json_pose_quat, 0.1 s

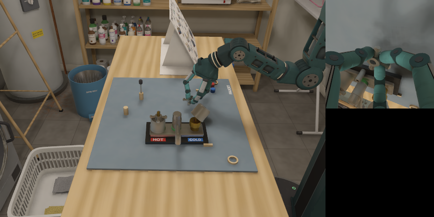R 495 98 56, 30 29 -91, -93 31 -21, 15, tips 0 -19 152, 8 4 147, -18 10 152. Base. Camera 390 1001 680, 19 -78 -60, -97 -25 1
{"arm": {"position": [0.495, 0.098, 0.056], "rotation": [0.213, -0.587, 0.781, 0.028], "gripper": 0.015, "thumb": [0.000, -0.019, 0.152], "index": [0.008, 0.004, 0.147], "middle": [-0.018, 0.010, 0.152]}, "base": [0.000, 0.000, 0.000]}

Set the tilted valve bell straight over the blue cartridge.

{"arm": {"position": [0.495, 0.099, 0.046], "rotation": [0.224, -0.586, 0.778, 0.026], "gripper": 0.000, "thumb": [-0.001, -0.011, 0.149], "middle": [-0.006, 0.010, 0.148]}}
